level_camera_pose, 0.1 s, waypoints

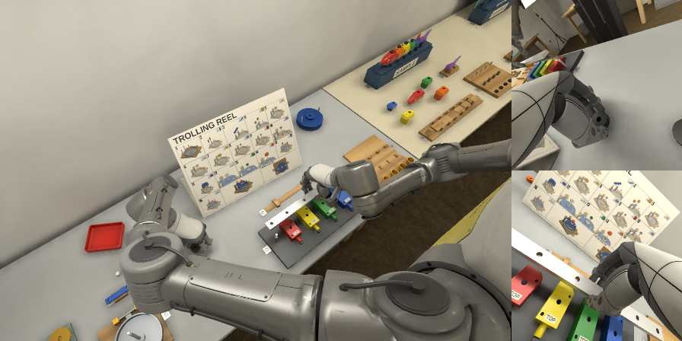R 175 842 513, 0 100 1, -61 -1 79, 20, tips 16 32 134, 26 68 135, 7 69 135, -11 46 60. L -195 932 374, 0 100 0, -99 0 13, 23, tips 15 -29 134, 26 -69 135, 7 -68 136, -11 -47 60. Base. Camera 952, 0 81 58, 100 1 0
R544711378500600501439499579020t500500500i500500500m500500500r500500500 L451733343500600500401500513023t500500500i500500500m500500500r500500500 B500500500

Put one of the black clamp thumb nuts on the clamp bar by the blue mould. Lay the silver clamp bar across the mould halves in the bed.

R548714373500600500439500579006t502532487i497484494m499485493 L451733344500600500401500513009t503467488i497516494m499516493r500501500 B500499500
